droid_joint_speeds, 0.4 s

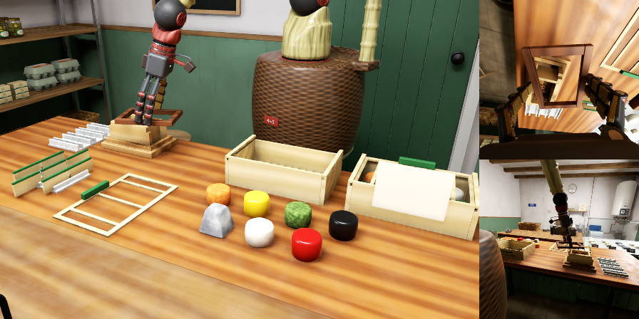R joints 10 -2 68 78 -24 26 65, 565 -143 123, 16 -21 -96, 81 59 1, 113. Torso joints 355. Base. Camera 1177 797 472, -66 -63 -41, -69 72 0

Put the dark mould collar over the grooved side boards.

[0.25, 0.13, -0.02, -0.18, -0.02, 0.16, 0.37, 0.22, 0.000, 0.000, 0.000, 0.000]
